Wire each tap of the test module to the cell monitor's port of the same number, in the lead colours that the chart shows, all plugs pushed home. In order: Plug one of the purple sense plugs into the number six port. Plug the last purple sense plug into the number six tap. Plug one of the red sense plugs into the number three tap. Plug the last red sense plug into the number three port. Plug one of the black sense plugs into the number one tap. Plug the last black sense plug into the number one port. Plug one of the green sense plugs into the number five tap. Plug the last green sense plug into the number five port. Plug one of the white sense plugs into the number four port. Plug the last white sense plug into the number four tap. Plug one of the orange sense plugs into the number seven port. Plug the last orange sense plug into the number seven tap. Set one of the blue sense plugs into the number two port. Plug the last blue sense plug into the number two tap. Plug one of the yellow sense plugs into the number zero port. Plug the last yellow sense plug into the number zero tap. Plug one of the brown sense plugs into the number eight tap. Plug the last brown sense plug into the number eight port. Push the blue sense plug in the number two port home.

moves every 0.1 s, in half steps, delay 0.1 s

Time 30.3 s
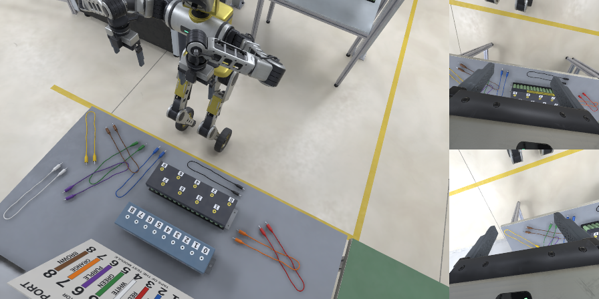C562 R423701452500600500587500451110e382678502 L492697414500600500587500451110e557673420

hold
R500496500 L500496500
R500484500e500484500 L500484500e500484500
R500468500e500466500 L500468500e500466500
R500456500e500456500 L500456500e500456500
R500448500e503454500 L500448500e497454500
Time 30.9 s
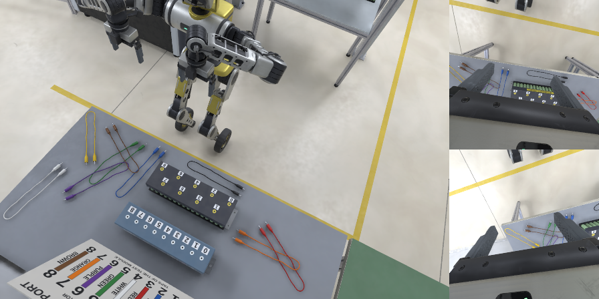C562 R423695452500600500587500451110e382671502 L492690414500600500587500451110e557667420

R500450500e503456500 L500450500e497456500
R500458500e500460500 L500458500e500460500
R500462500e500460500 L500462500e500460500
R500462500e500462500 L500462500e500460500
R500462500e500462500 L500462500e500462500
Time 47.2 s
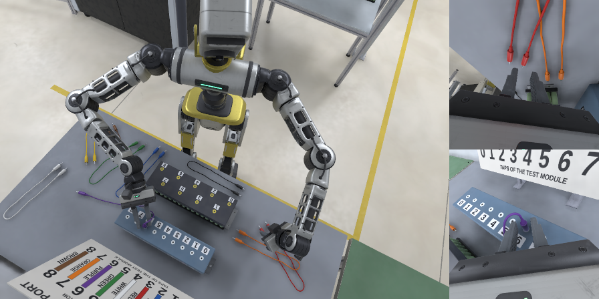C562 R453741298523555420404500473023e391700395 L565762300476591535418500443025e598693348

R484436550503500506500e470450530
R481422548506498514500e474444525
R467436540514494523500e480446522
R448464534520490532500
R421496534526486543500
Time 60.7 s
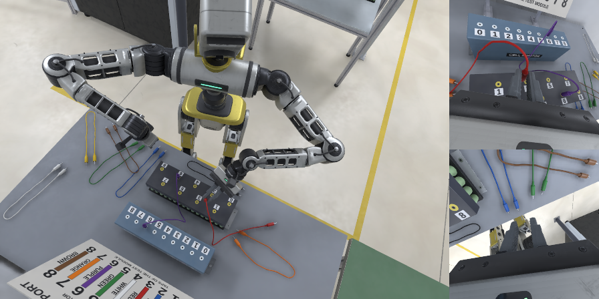C562 R443742383504595531418485556023e385670403 L503734320436557448431488571012e611699359

R439570526516512461500 L467538513479502497500
R458574519513506474500 L487538505
R479564508505502488500 L497524500
R493544502
R500522500
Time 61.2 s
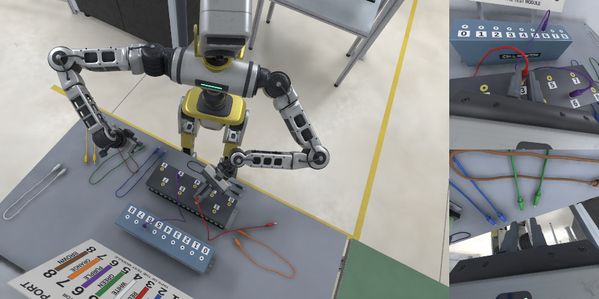C562 R431761389531586540421500562023e379681422 L497742323437551441432499573012e604712359

hold
hold
hold
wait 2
L501502499496500502500
L501506499493500502500
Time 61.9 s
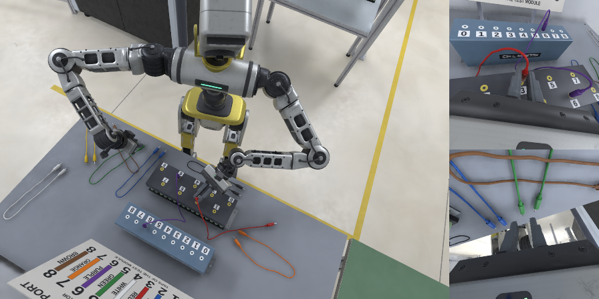C562 R431762389531587539421500561023e379681421 L497742323437550441432500573012e604712359

L501508499
L500510500
L500512500
L500512500
L501512499
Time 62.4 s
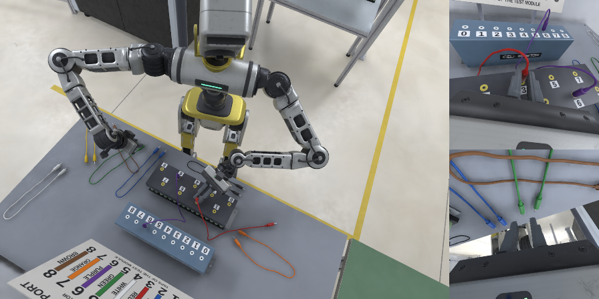C562 R431762389531587539421500561023e379681421 L497744323436548440432501573012e604714360

hold
hold
hold
hold
L501510499503500500500
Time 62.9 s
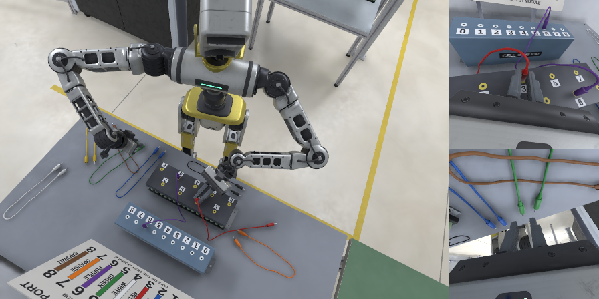C562 R431762389531587539421500561023e379681421 L497745323436548440432501573012e604714360

L501518499
L501522499
R499500499 L501524499
L501524499
hold
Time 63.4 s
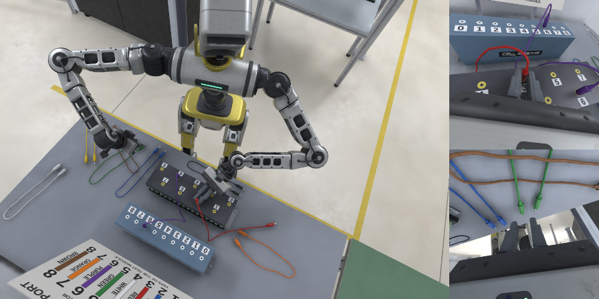C562 R431762389531587539421500561023e379681421 L497747323435547440432500574012e604715361

hold
L501508499
L501500501
L501498501
hold
hold
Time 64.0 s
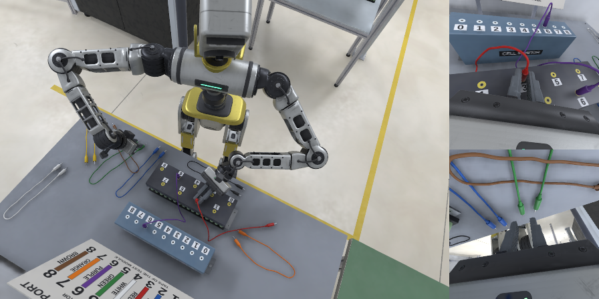C562 R431762389531587539421500561023e379681421 L497747323436549441432500573012e604715361

L500498500500500500514
L504496501500500500511
L519482512499500501500
L537466522497502506500
L550444510494508519500
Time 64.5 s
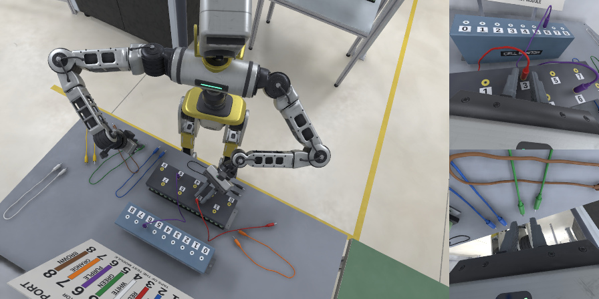C562 R431762389531587539421500561023e379681421 L501743325435547441433499574023e609712363

L559428491490512532500
L550436481502508542500
L537452474524500548500
L531466472545494549500
L530474476562490548500
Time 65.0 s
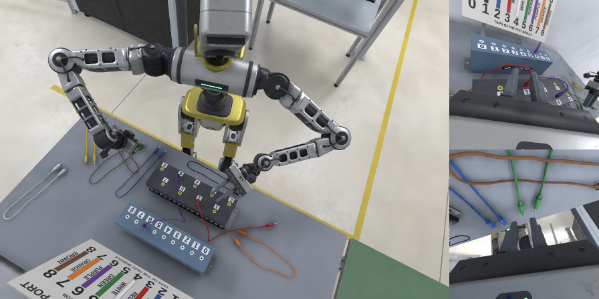C562 R431762389531587539421500561023e379681421 L514727320419526447441463572023e624703377

L529480480569486543500
L530486484573482539500
L529490489574478535500
L528496493575476527503
L530500497575472525500
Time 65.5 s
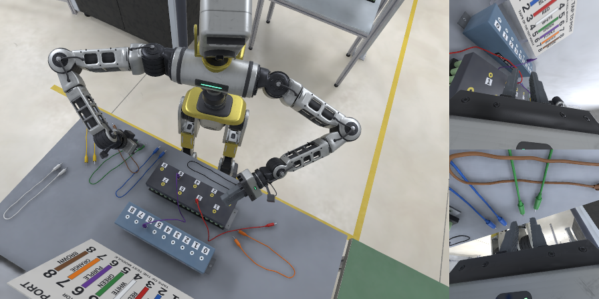C562 R431762389531587539421500561023e379681421 L522724316419532451456411515024e628691378

L531502498575468522500
L528506501575464519500
L529508504572460516500
L530510506570456515500
L530510506567452515500
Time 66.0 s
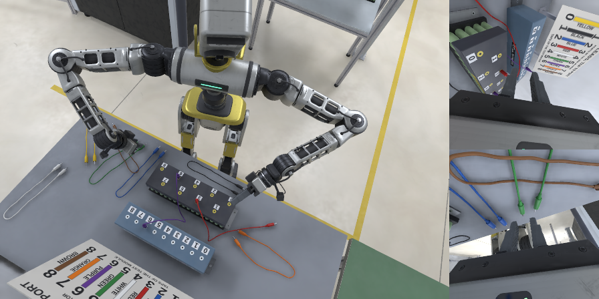C562 R431762389531587539421500561023e379681421 L530725317428550452478418447026e630687380

L530510503563446514500
L531512504560444511500
L530514506557440511500
L531514504554436511500
L531514501552432512500
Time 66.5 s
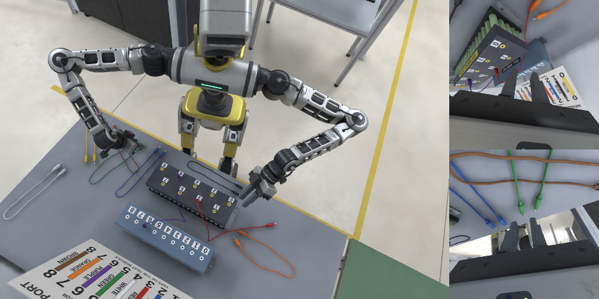C562 R431762389531587539421500561023e379681421 L539729318448572454533467412026e630686380

L530516503549430512500
L531516501544428511500e492496482
L533516500540426509500
L531518498537424509500
L531520498534424510500
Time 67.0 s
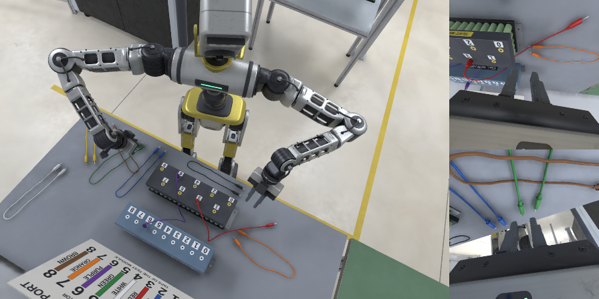C562 R431762389531587539421500561023e379681421 L548733318471587459587505450026e627687375

L532518497532422510500
L531520496527420509500
L529522494526420507500
L532522491523418507500
L532522491520418505500
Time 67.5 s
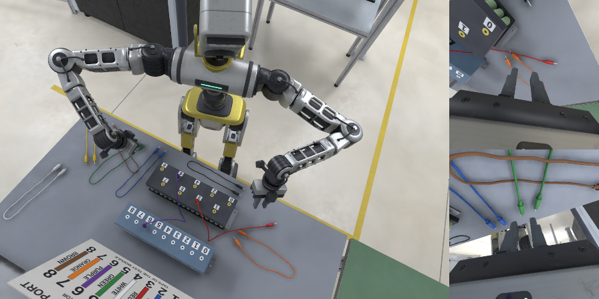C562 R431762389531587539421500561023e379681421 L557739317492595469595517527026e624689370

L531522490519418503500e485502478
L531524487516418503500
L530526484514416502500
L530528484513416501500
L529530483511416499500
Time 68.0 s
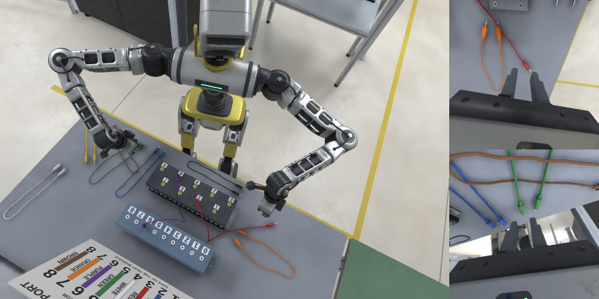C562 R431761389531587539421500561023e379681422 L566746313509599486545509589026e619692364

L529532483510418498500
L527536482510420495500
L525540485507432493500
L521542486505448494500
L515544489503470497500
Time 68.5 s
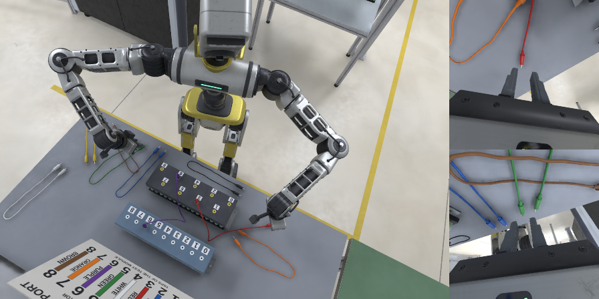C562 R431762389531587539421500561023e379681422 L572755309517599502483501598026e614696360

L507542493e493508496
L503526497
hold
hold
hold
L500524500
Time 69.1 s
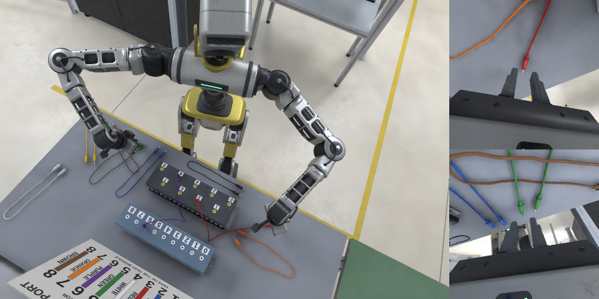C562 R431762389531587539421500561023e379681421 L574762308517598504474500597026e612699359

L500546500
L500548500
L499540499
L500526500
L500512500
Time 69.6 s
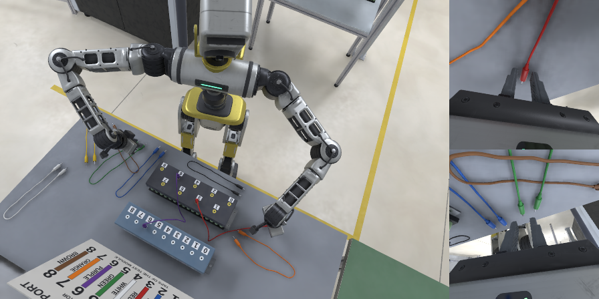C562 R431762389531587539421500561023e379681421 L574773308517598504474500597026e610703359

hold
hold
L500502500500500500474
hold
hold
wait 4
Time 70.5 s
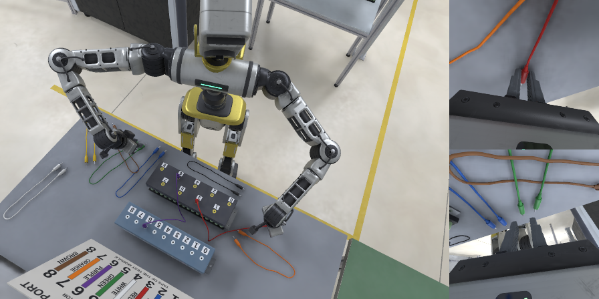C562 R431762389531587539421500561023e379681421 L574773308517598504474500597012e610703359

hold
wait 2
L500472497
L496440496
L483410492501500501500
L470394489503498503500e491466481
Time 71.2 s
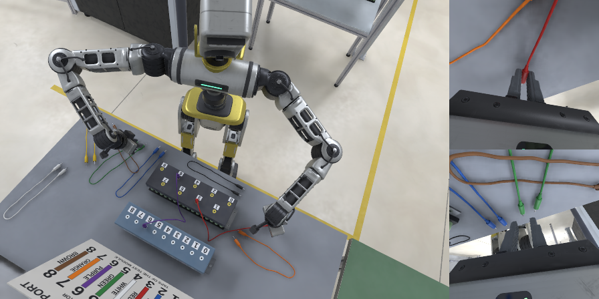C562 R431762389531587539421500561023e379681421 L573764307517598504475500597012e610700358

L454390482501496511500e485462475
L441394476497498519500
L432398471493500523500
L425402470490502526500
L419406467487506529500
